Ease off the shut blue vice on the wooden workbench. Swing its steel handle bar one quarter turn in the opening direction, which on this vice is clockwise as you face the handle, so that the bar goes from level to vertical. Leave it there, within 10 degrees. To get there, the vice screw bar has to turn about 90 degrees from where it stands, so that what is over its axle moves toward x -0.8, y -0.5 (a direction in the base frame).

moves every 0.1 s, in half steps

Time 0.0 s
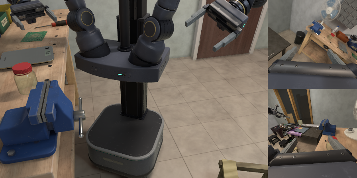C535 R414564442563523426423504436110e410505540 L548563403420544460443463573110e551504483

R500500502 L500498502500500500480
L494502500496504498500
L486506497492508492500
L472512493487514485500
L454520490481520481500
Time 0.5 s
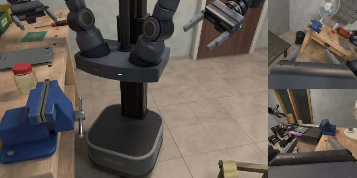C535 R414564442563523426423504436110e410505540 L544565402420547462446473580090e551504483

L445526485477524479500
L441528485477524477500
L441526485477524477500
R500498502 L441526485475526479500
L443526483475526481500
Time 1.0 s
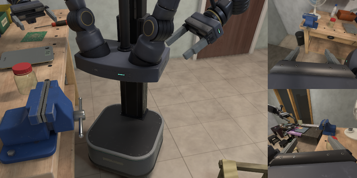C535 R414564442563523426423504436110e410505540 L529572398422555469464501593090e552504482

L441526483477526483500
L441526485475526481500
L441526485475528481500
L441526485475528483500
L441524483475526485500
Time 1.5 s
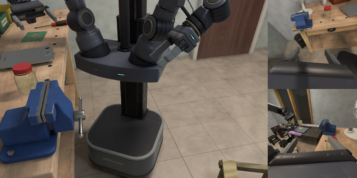C535 R414564442563523426423504436110e410505540 L513579393425561475489525596090e554506477

L441524483473526485500
L441524483473528485500
L443524483475528485500
L443524483475526485500
L441522483473526487500
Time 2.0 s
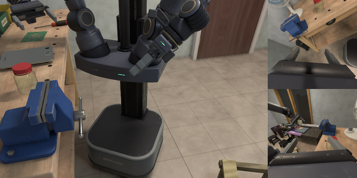C535 R414564442563523426423504436110e410505540 L498586388428566478517547587090e557509468

L441522483473528487500
L441522481473528487500
L441522483472526489500
L441520483472526489500
L441520483470528489500
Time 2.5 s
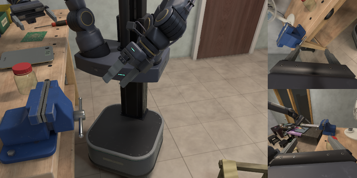C535 R414564442563523426423504436110e410505540 L482592383430569479543562565090e556513456

L443516483472526489500
L449514486474524489500
L460508490478520491500
L474504495484514493500
L488500497490506498500
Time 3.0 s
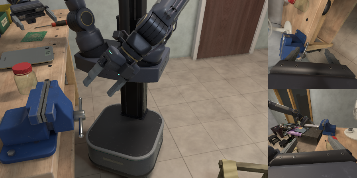C535 R414564442563523426423504436110e411505540 L471595380432570478558569544090e553516448

L496500500
hold
hold
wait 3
L502496502
hold
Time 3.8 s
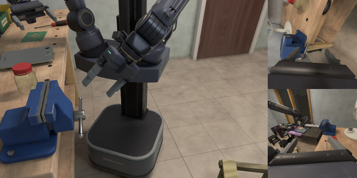C535 R414564442563523426423504436110e411505540 L471595380432570478558569543090e553516447

hold
hold
L484502497492508496460
L468508491484514493460
L455518484478518493460
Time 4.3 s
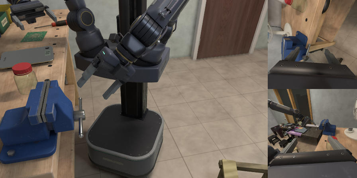C535 R414564442563523426423504436110e410505540 L467596378433571477562570534090e551517445

L449526482478518491500
L451528484480516491500
L459528486482514493460
L472524489488508497460
L482518493494504500460
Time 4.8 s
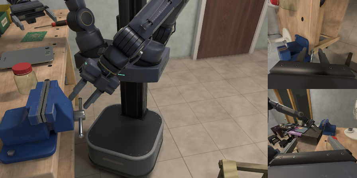C535 R414564442563523426423504436110e411505540 L456603374434571475569570516035e545522436

L492508500498500500466
hold
hold
L502498502
hold
L502498502500500500495
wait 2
L502502502496502500500
L502508500488506497500
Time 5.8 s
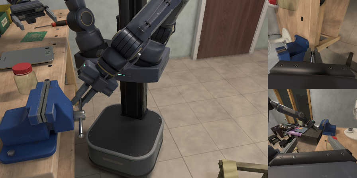C535 R414564442563523426423504436110e411505540 L455604374434571474569570515012e544523434

L502518498478512495500
L502526496472516493500
L504530492468516493500
L504530490466516492500
L507528486466516490500
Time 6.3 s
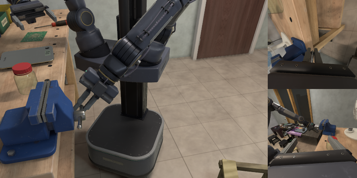C535 R414564442563523426423504436110e410505540 L456611372435567465574566489012e545526431

L507528484466516488500
L507526480469516487500
L509524478469516485500
L509520476467514484500
L509518474467514484500
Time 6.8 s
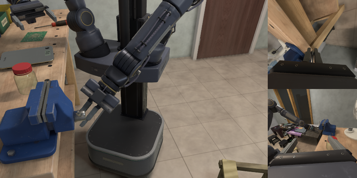C535 R414564442563523426423504436110e410505540 L457617366437562454578549460012e543530427

L509516474469514483500
L511514470467514480500
L511512470467512478500
L511508468467512478500
L511506470469512479500
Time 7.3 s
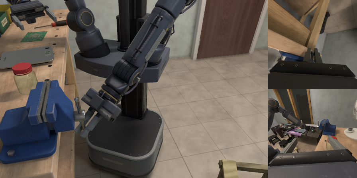C535 R414564442563523426423504436110e411505540 L459621359441557443578521441012e536530425

L511504470471510479500
L511502478479506483500e464492502
L509500486487504487500e474494503
Le488498501
hold
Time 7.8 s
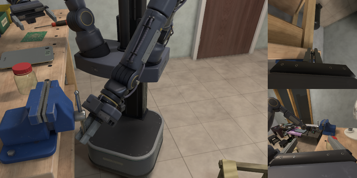C535 R414564442563523426423504436110e411505540 L460621354445554437575500434012e529529425

hold
L502498502500500500500
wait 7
L502498502500500500512
hold
hold
hold
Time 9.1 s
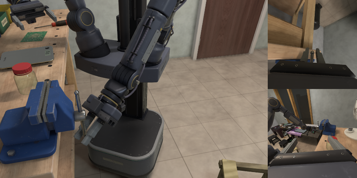C535 R414564442563523426423504436110e411505540 L460621354445554437575500434024e529529425

L502496504500500500540
L507490512502500500540
L519480527502500500540
L534466542500500500538
L544454552
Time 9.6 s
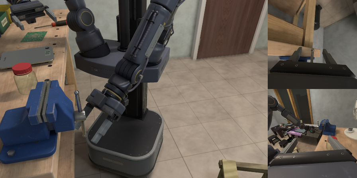C535 R414564442563523426423504436110e411505540 L464618359445555437575500434081e532525430

L546452554
L540458548
L530470535
L521480523
L509490512
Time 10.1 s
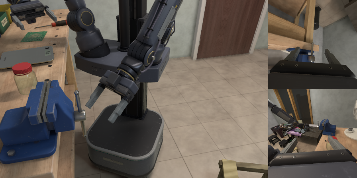C535 R414564442563523426423504436110e410505540 L473609369445555437575500434090e541517441

hold
hold
hold
hold
hold
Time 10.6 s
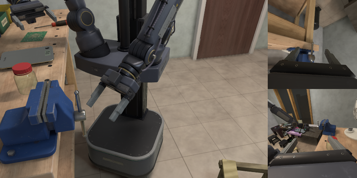C535 R414564442563523426423504436110e410505540 L473608369445555437575500434090e542516442

hold
hold
hold
hold
hold
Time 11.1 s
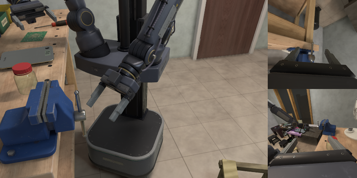C535 R414564442563523426423504436110e410505540 L473608369445555437575500434090e542516442

done
